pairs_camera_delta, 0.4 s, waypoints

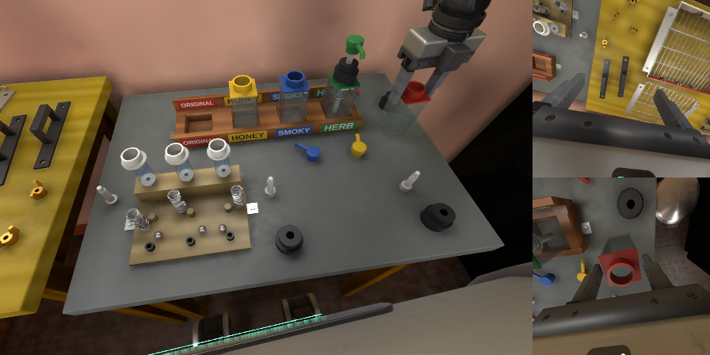R 292 -167 490, 0 56 83, 97 -18 13, 63. L -439 -125 209, 0 56 83, -98 17 -11, 110. Base. Head -11 56. Camera 1210, 0 -56 -83

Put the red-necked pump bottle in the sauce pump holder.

R: position x=+0 y=+3 z=+5 rotation rx=+0.1 ry=+0.0 rz=+0.0 | L: position x=+0 y=+0 z=+0 | base forward=-1 left=+0 turn_left=+0.0
